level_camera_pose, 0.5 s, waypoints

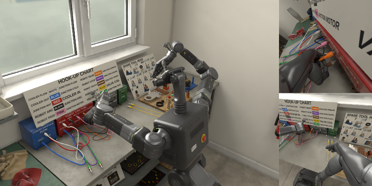R 148 643 1466, -15 79 -60, -70 34 62, 96, tips 15 -12 123, 21 106 124, 4 106 125, -13 107 122, -28 104 102. L -322 949 1324, -17 97 15, 66 0 75, 0, tips 17 -38 107, 19 -53 109, 6 -45 63, -10 -43 56, -22 -42 51. Base. Camera 974, 1 47 88, 100 -2 0
R537661616485579440430534562096t500500500i500500500m500500500r500500500l500500500 L420737581483597515566500575000t500500500i500500500m500500500r500500500l500500500 B500500500

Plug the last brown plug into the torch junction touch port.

L416736584480597517565500576000t504474480i506525478l501501501
